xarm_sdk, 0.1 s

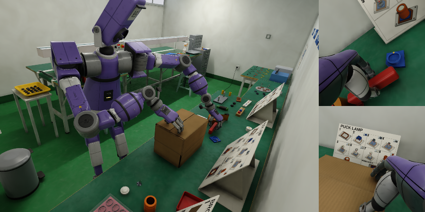R 388 214 1012, -5 43 -90, 96 26 7, 73, tips 17 4 124, 21 91 126, 4 92 125, -11 92 121. L 353 631 834, 0 1 -100, -94 -35 0, 16, tips 15 -25 125, 22 -56 125, 4 -56 126, -13 -56 123. Base. Camera 956 -329 1522, -70 54 -46, 57 82 8
right.set_servo_cartesian([387.9, 214.0, 1012.1, 175.7, -25.1, 106.8])
right.set_gripper_position(643)
right.move_thumb(16.6, 3.6, 124.3)
right.move_index(21.0, 90.8, 125.7)
right.move_middle(4.2, 91.7, 125.2)
right.move_ring(-11.2, 92.4, 121.2)
left.set_servo_cartesian([353.4, 631.4, 833.8, -179.8, 0.3, -69.5])
left.set_gripper_position(141)
left.move_thumb(15.4, -25.1, 124.6)
left.move_index(22.0, -55.9, 125.2)
left.move_middle(4.4, -56.3, 125.6)
left.move_ring(-13.1, -56.2, 122.5)
base.move(0.0, 0.0, 0.0)

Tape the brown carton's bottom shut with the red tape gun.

right.set_servo_cartesian([387.5, 213.6, 1004.9, 176.6, -25.1, 106.4])
right.set_gripper_position(655)
right.move_thumb(15.4, 3.1, 124.1)
right.move_index(21.0, 91.0, 125.7)
right.move_middle(4.2, 91.5, 125.2)
right.move_ring(-12.0, 92.0, 121.3)
left.set_servo_cartesian([354.1, 631.8, 833.1, -179.9, 0.1, -69.3])
left.set_gripper_position(9)
left.move_thumb(18.3, -60.8, 110.7)
left.move_index(20.0, -37.9, 117.2)
left.move_middle(4.4, -44.3, 120.5)
left.move_ring(-12.1, -48.7, 119.8)
base.move(0.0, 0.1, 0.0)
